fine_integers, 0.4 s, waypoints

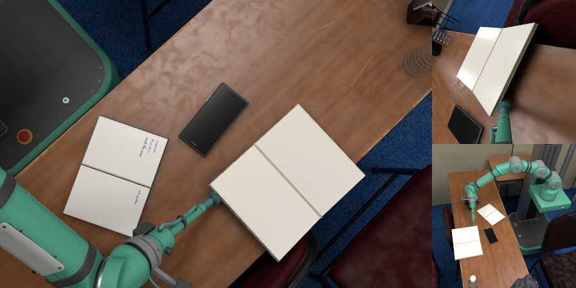R 228 -702 13, 70 -7 -71, -61 -57 -55, 40. Camera 227 -681 898, 8 6 -100, 73 -68 1
22773,-70182,1299,-23370,12673,-10209,4000

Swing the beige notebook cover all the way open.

21301,-70108,1415,-23370,12667,-10218,4000
